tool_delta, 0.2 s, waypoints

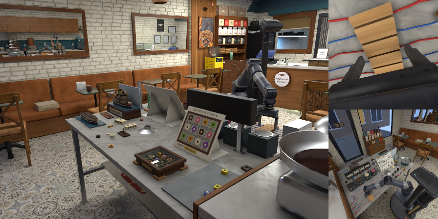R 671 533 1462, 0 100 -1, -66 0 75, 96. Base. Camera 561, -1 26 97, 100 3 0

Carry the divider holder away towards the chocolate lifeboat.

R495506462
